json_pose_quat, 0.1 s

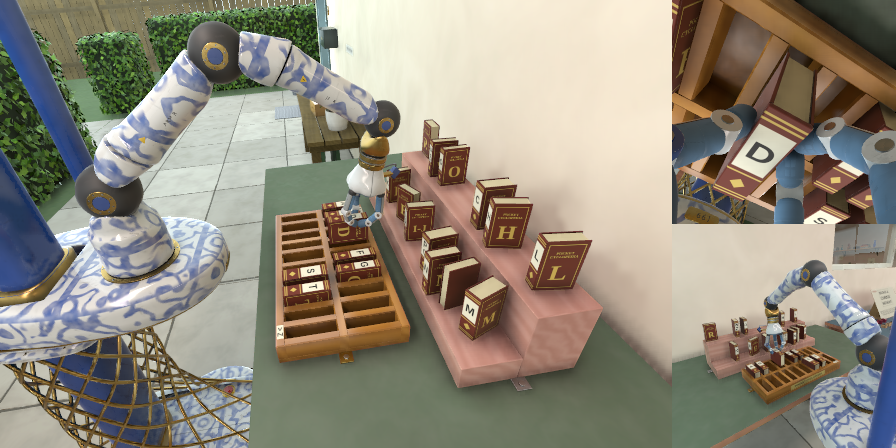R 551 44 968, -23 6 -97, 1 -100 -6, 18, tips 0 -27 146, 7 10 142, -8 9 142. Base. Camera 430 -666 1430, 8 83 -55, 99 -14 -7
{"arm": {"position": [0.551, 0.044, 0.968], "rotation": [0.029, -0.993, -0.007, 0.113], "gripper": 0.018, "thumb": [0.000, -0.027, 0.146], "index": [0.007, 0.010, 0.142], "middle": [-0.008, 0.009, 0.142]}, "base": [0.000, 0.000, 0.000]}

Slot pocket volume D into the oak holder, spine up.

{"arm": {"position": [0.551, 0.043, 0.957], "rotation": [0.027, -0.993, -0.006, 0.116], "gripper": 0.003, "thumb": [0.000, 0.000, 0.132], "index": [0.010, -0.008, 0.137], "middle": [-0.012, -0.009, 0.138]}}
